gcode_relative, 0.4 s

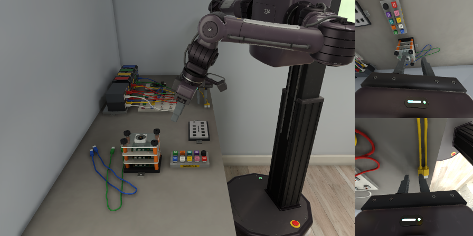R 305 -235 27, 11 39 -91, -96 26 0, 25. L 554 294 249, 34 -17 -93, 47 88 1, 40. Base. Camera 712 1038 640, -18 -86 -47, -97 22 -3

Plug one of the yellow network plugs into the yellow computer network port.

T1 G91 G1 X24.1 Y-1.7 Z1.1 A0.0 B0.0 C0.0 S25.0
T2 G91 G1 X0.2 Y0.3 Z-0.2
